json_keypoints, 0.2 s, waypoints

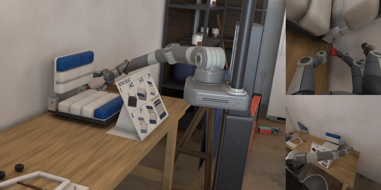R 764 -378 84, 72 55 -43, 57 -12 81, 14, tips 0 -21 175, 30 95 176, 0 17 177, -30 102 174. Base. Camera 136 1715 679, 13 -95 -28, -99 -16 7
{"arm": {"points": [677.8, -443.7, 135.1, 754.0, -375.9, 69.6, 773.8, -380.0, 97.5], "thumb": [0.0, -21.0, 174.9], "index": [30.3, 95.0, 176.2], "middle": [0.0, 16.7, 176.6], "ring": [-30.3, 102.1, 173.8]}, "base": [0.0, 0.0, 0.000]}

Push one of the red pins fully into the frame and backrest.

{"arm": {"points": [683.6, -441.0, 137.1, 760.9, -372.8, 75.0, 773.0, -374.8, 91.1], "thumb": [0.0, 0.2, 166.1], "index": [30.3, 95.0, 176.3], "middle": [0.0, -15.4, 159.6], "ring": [-30.3, 108.8, 169.5]}}
